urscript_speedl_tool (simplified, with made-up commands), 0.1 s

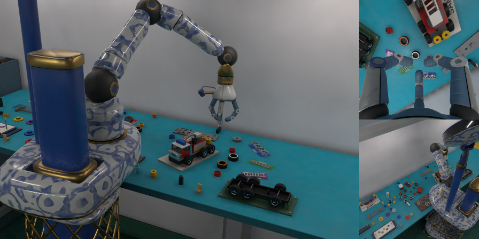R 176 602 1431, -3 100 -9, 28 10 96, 25, tips 0 -23 132, 17 9 132, -17 10 132. Base. Camera 757, 1 39 92, 100 -2 0

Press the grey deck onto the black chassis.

speedl(in_tool([0.099, 0.155, -0.013, -0.07, -0.09, -1.15]), a=5)
rq_move(216)
set_thumb([0.000, 0.025, -0.012])
set_index([-0.031, -0.015, -0.016])
set_middle([0.032, -0.018, -0.016])
set_base([0.000, 0.000, 0.00])
